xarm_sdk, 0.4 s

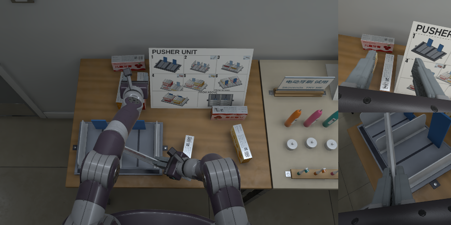R 343 39 970, 25 74 -62, 94 -33 -1, 9. L 623 137 1118, 82 6 -57, 6 -100 -1, 62. Base. Camera 21 -25 2254, 38 3 -92, 7 -100 0
right.set_servo_cartesian([342.8, 39.1, 970.3, -179.3, -51.6, 70.3])
right.set_gripper_position(77)
left.set_servo_cartesian([622.7, 137.2, 1117.9, -179.3, -55.5, 3.1])
left.set_gripper_position(563)
base.move(0.0, 0.0, 0.0)

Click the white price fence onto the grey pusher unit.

right.set_servo_cartesian([317.9, 133.1, 953.2, -179.3, -51.9, 85.6])
right.set_gripper_position(0)
left.set_servo_cartesian([622.5, 137.4, 1117.9, -179.3, -55.5, 3.0])
